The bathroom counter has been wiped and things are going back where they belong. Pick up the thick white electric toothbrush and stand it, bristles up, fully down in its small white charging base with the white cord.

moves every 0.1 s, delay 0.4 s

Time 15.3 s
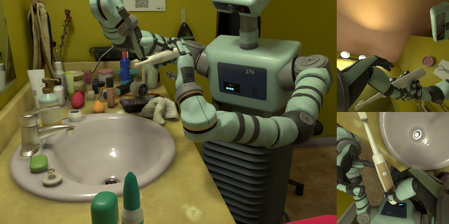C520 R497536466598517500483598507021t514525605i519558605m503558604e461531536 L504536448453493588488599502076t512503604i518414605m503416605e584576437

R479501514500511515500 L510500486
R479501513500512514500 L507499493
R479501513499512514500 L504498498
R480501513499511514500
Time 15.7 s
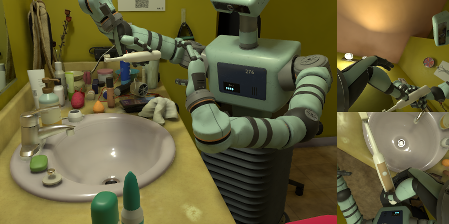C520 R483537473593534485467594510021t514525605i519558605m503558604e458528548 L510536437453493588488599502075t512505605i518417605m503416605e586573436

R480501513499511514500
R481502513499512514500
R482503512500512514500
R482503512500511514500
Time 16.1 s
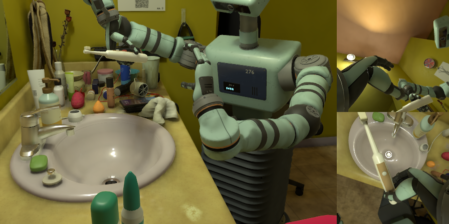C520 R473539478579553469450585517021t514525605i519558605m503558604e456526557 L512537433453493588488599502075t512505605i518417605m503417605e585572436

R482502511499511514500
R483503511499512514500
R484504511500512515500
R484504511500512514500
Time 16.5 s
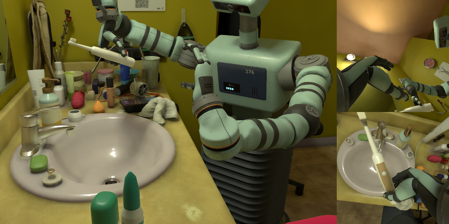C520 R463541483560567456437573526021t514525605i519558605m503558604e456525565 L512537433453493588488599502075t512505605i518417605m503417605e585572436

R485504511499511514500
R485505511499511514500
R485506510499512514500
R486506509500512514500
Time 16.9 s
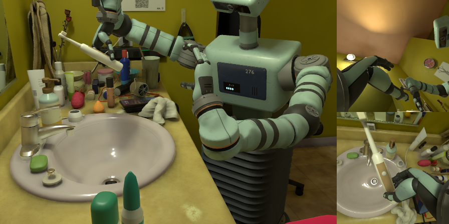C520 R454544487535577447428559538021t514525605i519558605m503558604e456525571 L512537433454493588488599502075t512505605i518417605m503417605e585572436

R487507509500512514500
R487507509500512514500
R487508509500512514500
R487509508499512514500
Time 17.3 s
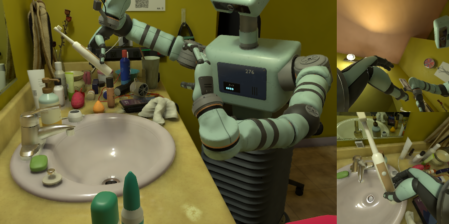C520 R446547491509581441425544550021t514525605i519558605m503558604e456525576 L512537433454493588488599502075t512505605i518417605m503417605e585572436

R488510507499511514500
R489510507500512514500
R489511507500512514500e500498492
R490512506499511514500e502494491
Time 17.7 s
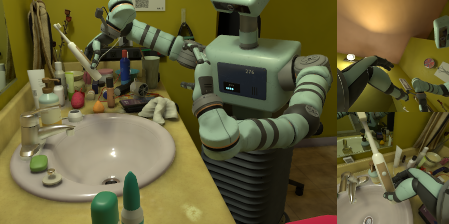C520 R438552495481579442428529563021t514525605i519558605m503558604e456526577 L512537433454493588488599502075t512505605i518417605m503417605e585572436

R491513505499511514500e505486487
R491515505500512514500e508479481
R492516505500512513500e510477476
R491517506499511513500e510482472
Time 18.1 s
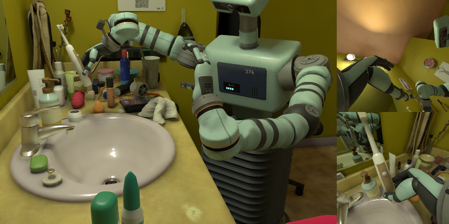C520 R431557498455572447436515575021t514524605i519558605m503558604e456525575 L512537433454493588488599502075t512505605i518417605m503417605e585572436

R490520506499509510500e505494474
R491523505500506506500e501502478
R495519503e500504483
R499511502
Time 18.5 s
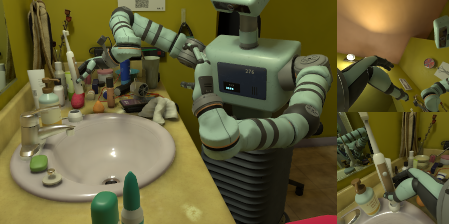C520 R426564500432559456448504585021t514524605i519558605m503558604e460516567 L512537433453493588488599502075t512505605i518417605m503417605e585572436

R501504502500500500500
hold
hold
hold
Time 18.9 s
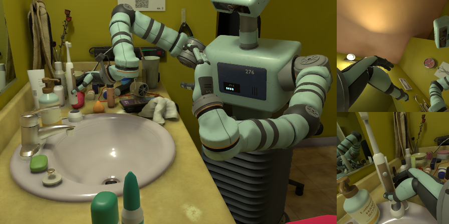C520 R422573501425553461454500589021t514524605i519558605m503558604e460517561 L512537433454493588488599502075t512505605i518417605m503417605e585572436

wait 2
R501497500 L503499502
hold
L503498502
hold
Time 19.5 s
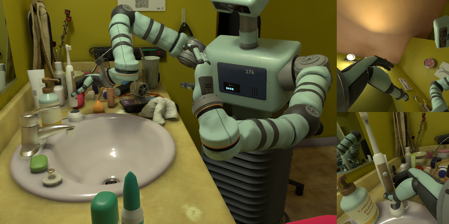C520 R422574502425553461454500589021t514524605i519558605m503558604e460517561 L512537433453493588488599502075t512505605i518417605m503417605e585572436

hold
hold
R501500501
R501502501
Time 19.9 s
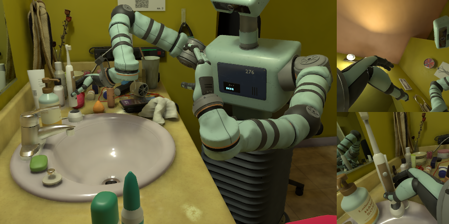C520 R422574502425553461454500589021t514524605i519558605m503558604e460517561 L512537433454493588488599502075t512505605i518417605m503417605e586572436

R502502501499501500500
R502502501
R502503501
R502503502
R501502502
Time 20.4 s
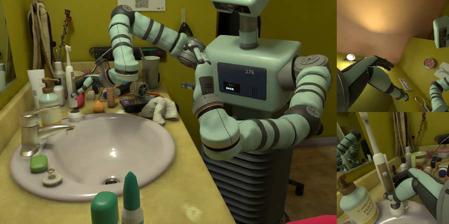C520 R422575502425553461454500589021t514524605i519558605m503558604e460518561 L512537433454493588488599502075t512505605i518417605m503417605e586572436

R501502501
R502503500499501500500
R502503500
R501503501500500500500
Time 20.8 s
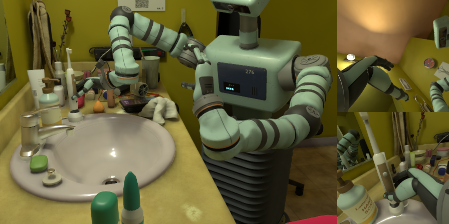C520 R422578502425553461455501589021t514524605i519558605m503558604e459519560 L512537433454493588488599502075t512505605i518417605m503417605e586572436

R501503501
R501503501
R501503501
R502503501
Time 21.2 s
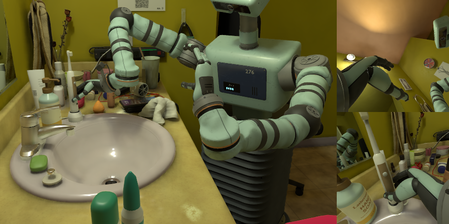C520 R422580502424553461455501589021t514524605i519558605m503558604e459520559 L512537433454493588488599502075t512505605i518417605m503417605e586572436

R502503501
R501503501
R501503500
R501503500e501500493
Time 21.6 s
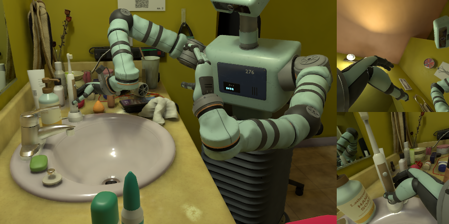C520 R422582502424553461455501589021t514524605i519558605m503558604e458521558 L512537433454493588488599502075t512505605i518417605m503417605e586572436

R501503501
hold
R501498501
hold
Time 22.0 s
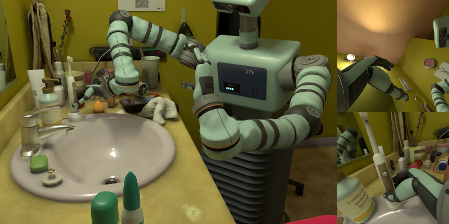C520 R422584502424553461455501589021t514524605i519558605m503558604e458521557 L512537433454493588488599502075t512505605i518417605m503417605e586572436

hold
hold
hold
hold
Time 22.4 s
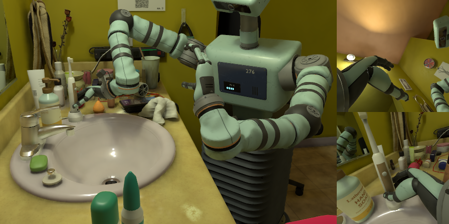C520 R422585502424553461455501589021t514524605i519558605m503558604e459521557 L512537433453493588488599502075t512505605i518417605m503417605e586572436

R501498501t500512497i499494499m500494498
Rt500504500i500498500m500498500
Rt500499500i500501500m500501500
R502498501t500499500i500502500m500502500
Rt500499500i500502500m500502500
Rt500498500i500503500m500502500
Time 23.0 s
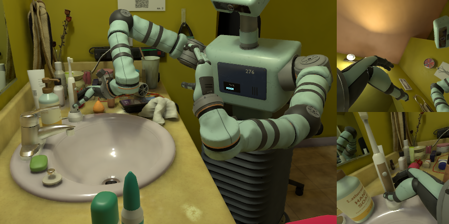C520 R422585502424553461455501589022t514524606i519558605m503558604e459521557 L512537433454493588488599502075t512505605i518417605m503417605e586572436

R502497501t500492499i500506500m500506500
R503496502t499487499i499511500m500512501
R505495503t499484499i499515500m500517501
R508494504t499484499i499515500m500517501
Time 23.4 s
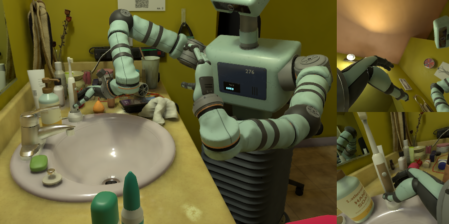C520 R423585502424553461455501589026t514522606i519560606m503560604e459521557 L512537433454493588488599502075t512505605i518417605m503417605e586572436

R513489507i499509499m500510500
R519483510i499503500m500503500
R525478513m500499500
R527474514m500498500
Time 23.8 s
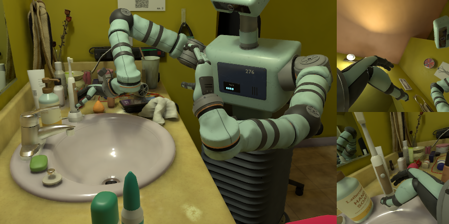C520 R425583504424553461455501589062t513504605i518578606m503579605e459520558 L512537433454493588488599502075t512505605i518417605m503417605e586572436

R525474513
R522478511
R516484508
R509490505
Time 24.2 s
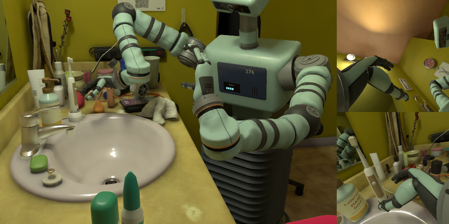C520 R434575508425553461455502589066t513500604i517579606m503579605e462513562 L512537433454493588488599502075t512505605i518417605m503417605e586572436

R504495503
R502497501
hold
hold
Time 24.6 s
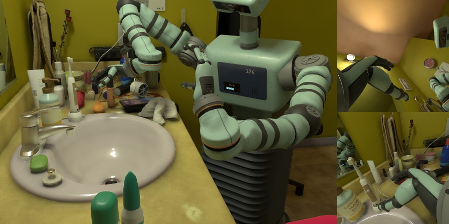C520 R441568512424553461455501589066t513500604i517579606m503579605e465508566 L512537433454493588488599502075t512505605i518417605m503417605e586572436

hold
hold
hold
hold
